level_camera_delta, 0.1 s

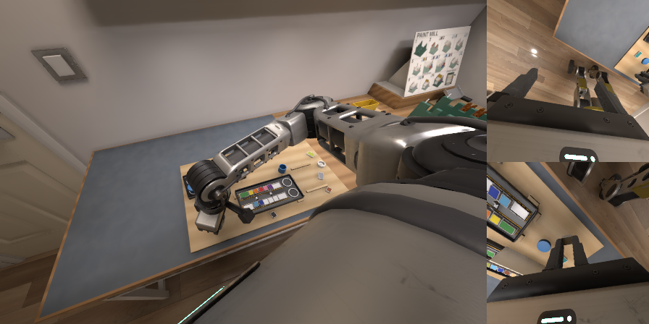R -68 463 168, 0 100 0, -23 0 -97, 18. L -394 214 -31, 0 100 0, 83 0 56, 110. Base. Head -34 50. Camera 535, 0 77 64, 100 0 0

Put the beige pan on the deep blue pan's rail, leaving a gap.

R542503524500481500482 L500500500 B500500500
